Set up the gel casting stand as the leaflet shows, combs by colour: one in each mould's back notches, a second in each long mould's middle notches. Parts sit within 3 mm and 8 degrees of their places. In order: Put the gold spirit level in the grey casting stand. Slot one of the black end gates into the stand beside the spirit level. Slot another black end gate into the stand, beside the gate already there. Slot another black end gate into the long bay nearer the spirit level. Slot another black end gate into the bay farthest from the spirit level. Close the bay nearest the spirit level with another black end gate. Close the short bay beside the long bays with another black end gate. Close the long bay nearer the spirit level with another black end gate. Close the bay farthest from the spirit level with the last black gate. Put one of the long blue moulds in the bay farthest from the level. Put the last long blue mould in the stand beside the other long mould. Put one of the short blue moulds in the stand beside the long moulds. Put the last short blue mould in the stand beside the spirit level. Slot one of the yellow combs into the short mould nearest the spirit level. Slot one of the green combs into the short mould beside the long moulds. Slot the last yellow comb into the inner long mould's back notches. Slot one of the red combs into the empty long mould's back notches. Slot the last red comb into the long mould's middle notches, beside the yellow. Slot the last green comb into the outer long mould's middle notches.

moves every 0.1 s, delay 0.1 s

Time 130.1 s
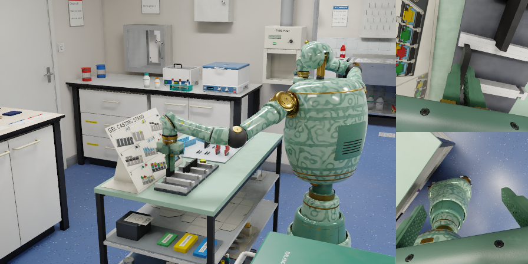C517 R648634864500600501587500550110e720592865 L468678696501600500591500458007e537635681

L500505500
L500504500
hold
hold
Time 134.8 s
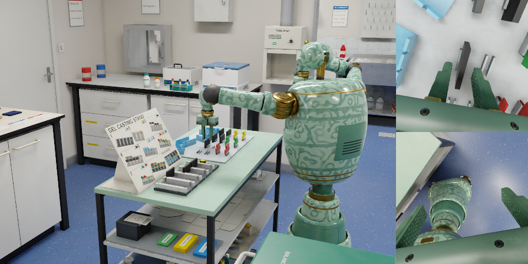C517 R648634864500600501587500550110e720592865 L511680812500600500591500459030e515603743

L500507500
hold
L501500500
L501500500500500500470
hold
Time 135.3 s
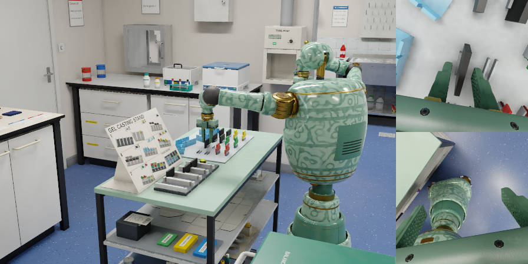C517 R648634864500600501587500550110e720592865 L511682812500600500591500459030e515604744

L500499500
hold
hold
hold
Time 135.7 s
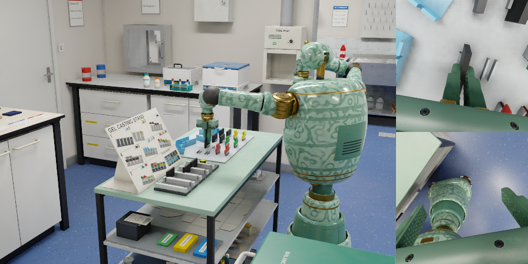C517 R648634864500600501587500550110e720592865 L511682812500600500591500459007e515604744

hold
L500490499
L500478499
L500466498
L499458495
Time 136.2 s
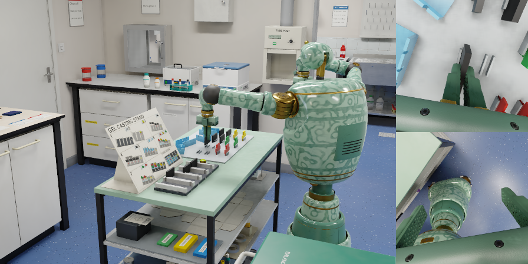C517 R648634864500600500587500550110e720592865 L511674812500600500591500459007e515601742

L494457484
L489461470
L484474457
L482488449e502507455
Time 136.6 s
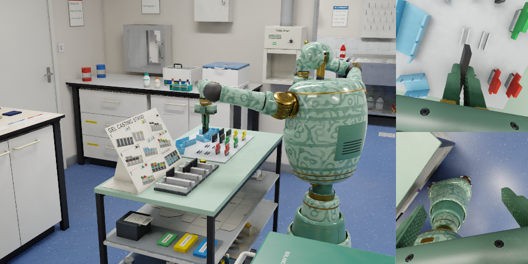C517 R648634864500600500587500550110e720592865 L507658801500600501591501459007e515598729

L480497446
L480500446
L480501445
L480500446
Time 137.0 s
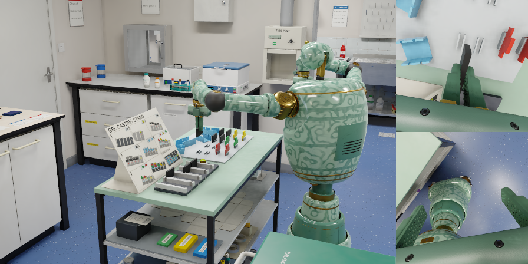C517 R648634864500600500587500550110e720592865 L498657778500600501591500459007e518606708

L480500445499501500500
L480500445
L480500446
L480500446
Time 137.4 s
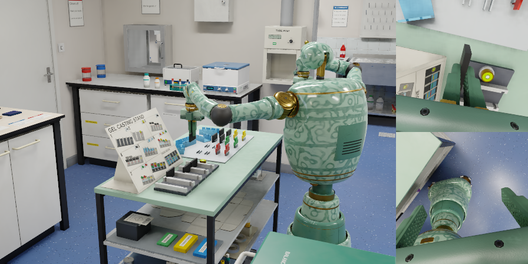C517 R648634864500600500587500550110e720592865 L489657755500600501591500458007e524618694

L479500445e515523481
L479501445e514517483
L480501445e514508483
L480500445e512502485
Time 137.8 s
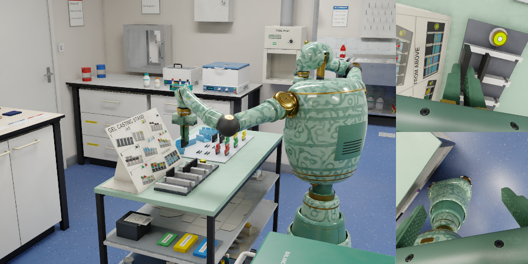C517 R648634864500600500587500550110e720592865 L481657733501600501591500459007e531625686

L480500445e510498487
L480501446e508498490
L479500445e505499494
L479499444
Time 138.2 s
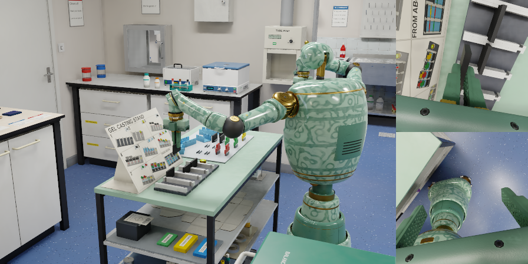C517 R648634864500600500587500550110e720592865 L472658710501600501591499459007e534624681

L480499445
L480502446
L481512450498500501500
L484523456
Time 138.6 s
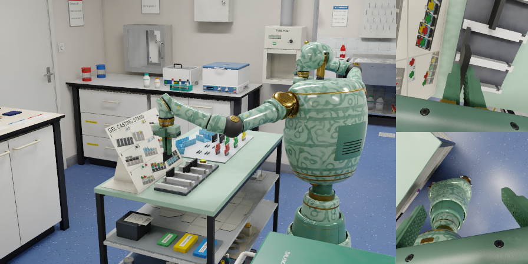C517 R648634864500600501587500550110e720592865 L463659688501600501591499459007e532624684

L489530470e496508507
L494531484
L498525493
L500516497
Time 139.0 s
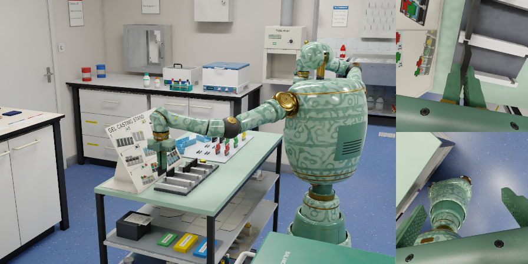C517 R648634864500600501587500550110e720592865 L460672679501600500591499458007e531627686

L500508499
hold
hold
hold
L501501500
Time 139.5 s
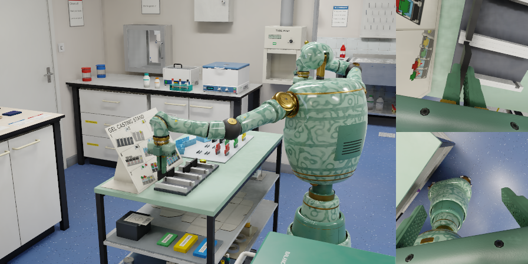C517 R648634864500600501587500550110e720592865 L460674679501600499591499458007e531627685

L500503500
L500504500
L500504500
L501505500
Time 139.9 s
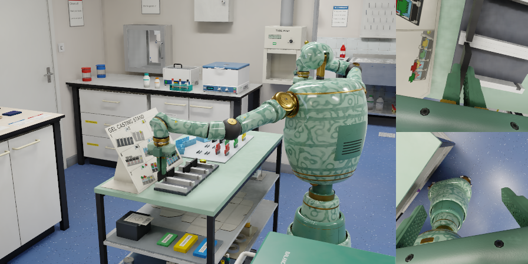C517 R648634864500600501587500550110e720592865 L460676679501600499591499458007e532628685

L501505500
L500504499
L500504499
L500504500
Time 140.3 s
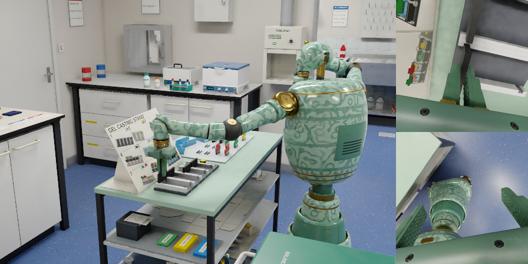C517 R648634864500600501587500550110e720592865 L460678679501600500591499458007e532628685

L500505500
L500505500
L500505500
L500503499
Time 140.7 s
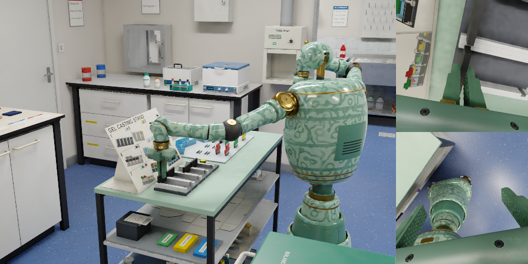C517 R648634864500600501587500550110e720592865 L460680679501600499591499458007e532629686

hold
L501500500
hold
hold
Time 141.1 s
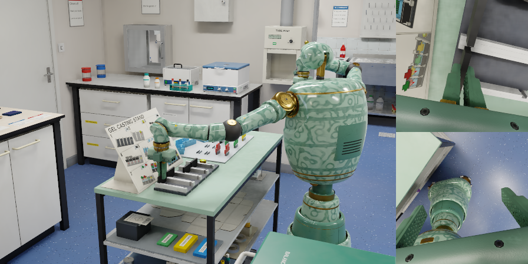C517 R648634864500600501587500550110e720592865 L460681679501600499591499458007e532629685

L500500499500501500519
hold
L500499500
hold
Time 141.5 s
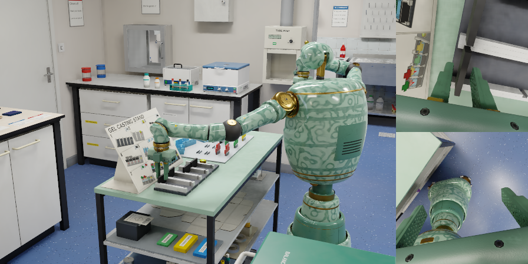C517 R648634864500600501587500550110e720592865 L460681679501600499591499458026e532629685

hold
hold
L500491500
L501482502
L507476513
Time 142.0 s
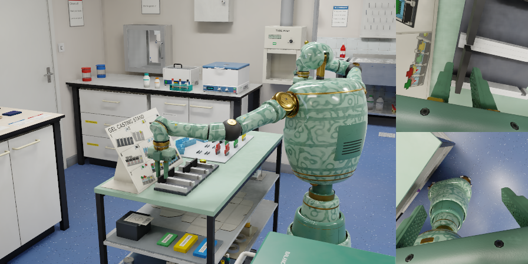C517 R648634864500600501587500550110e720592865 L460677680500600499591499458026e532628685

L513477526e509505491
L518485537e512508490
L522494546501499499503e511506490
L524499550e509504492
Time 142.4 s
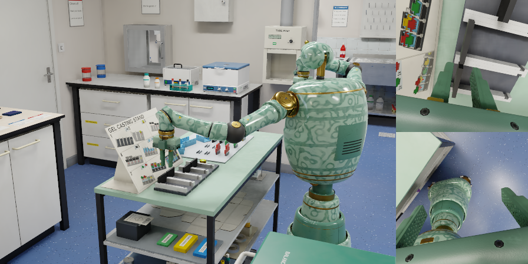C517 R648634864500600501587500550110e720592865 L467670694500600499591500458027e536631681

L524500550501500499500
L524500550
L525500551
L524500550e496496503
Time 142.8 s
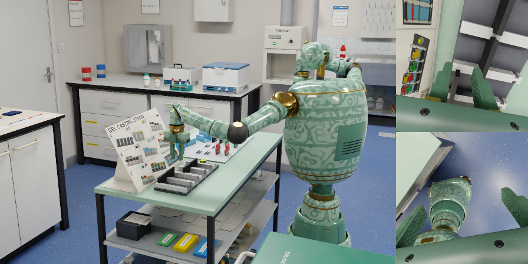C517 R648634864500600501587500550110e720592865 L477670715499600499591500458029e538629679

L524500550e492495507
L524500550e489490509
L524500551e487488511
L524500551e484489516
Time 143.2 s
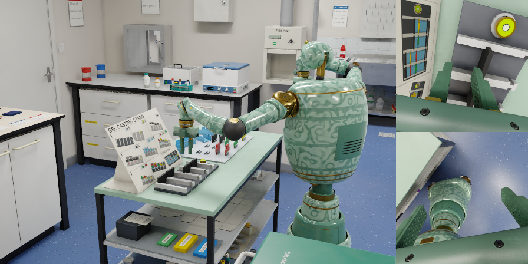C517 R648634864500600501587500550110e720592865 L487670736499600499591500458029e534625682

L524500551
L524500550501499499500
L525500550
L524500550
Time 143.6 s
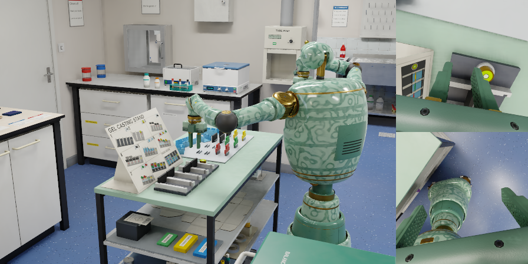C517 R648634864500600501587500550110e720592865 L497670757500600499591500459029e526618692

L524500550
L524499550
L524499550
L524500550e485479545
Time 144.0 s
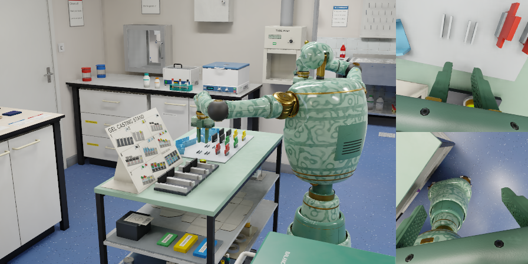C517 R648634864500600501587500550110e720592865 L507670779500600499591500459029e518610708

L524500550e491479547
L523499550e493480549
L524499551e496483551
L524499551e500485552
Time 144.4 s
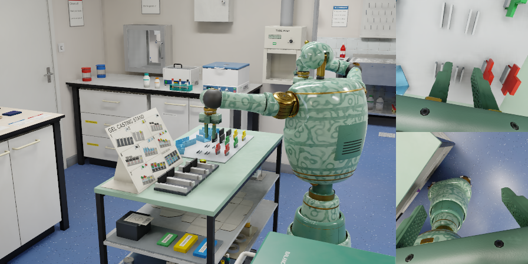C517 R648634864500600501587500550110e720592865 L517670800500600499591500459029e515601730

L524499550
L523500550
L523501549
L521502544
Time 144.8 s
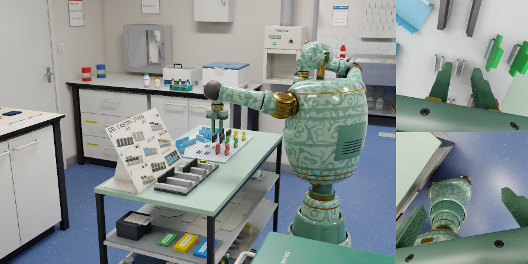C517 R648634864500600501587500550110e720592865 L527670821500600499591499459029e518598752

L518504538
L513509526
L507512515
L502508506
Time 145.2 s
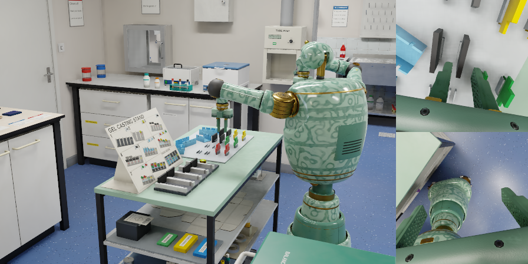C517 R648634864500600501587500550110e720592865 L533674832500600499591499459029e522600764

L500502502501499500500
hold
hold
L500503499
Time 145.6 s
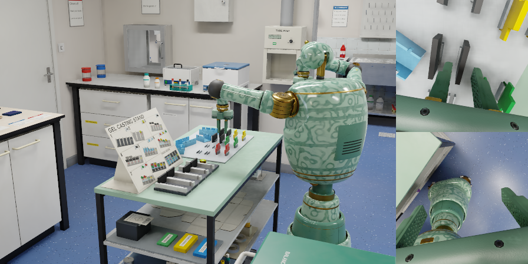C517 R648634864500600501587500550110e720592865 L533675833500600500592500460029e522600764

L500508499
L500513499
L500515499501500501500
L500512499
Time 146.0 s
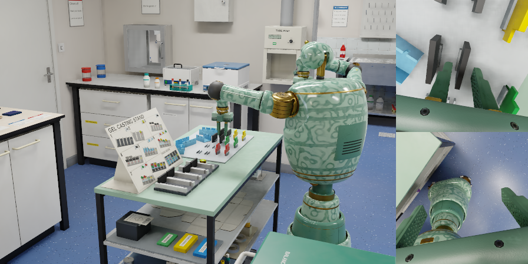C517 R648634864500600500587500550110e720592865 L532680833500600500592500460029e521603765

L501507499500500500500
L500503500
hold
hold
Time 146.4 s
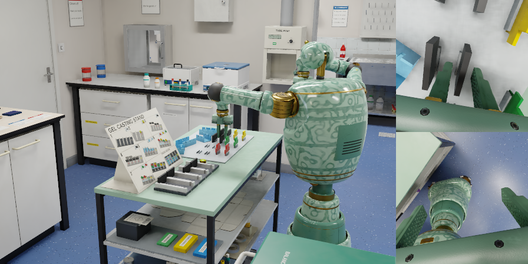C517 R648634864500600500587500550110e720592865 L532682833500600500592500460029e521604765

L501499499500500500471
hold
hold
hold
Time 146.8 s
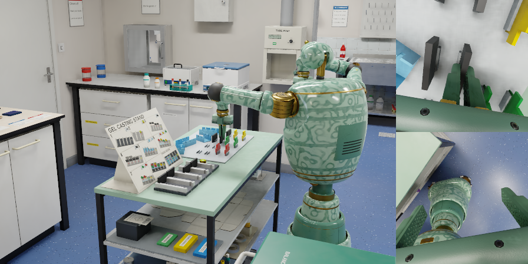C517 R648634864500600500587500550110e720592865 L533682833500600500592500460007e521604765

hold
hold
L500490500
L500479498
L499468492e498481487
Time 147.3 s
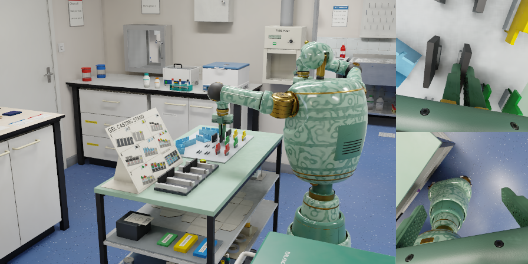C517 R648634864500600500587500550110e720592865 L532678833500600500592501460007e521602764

L497464482e496478480
L494469468
L491479454
L490490446
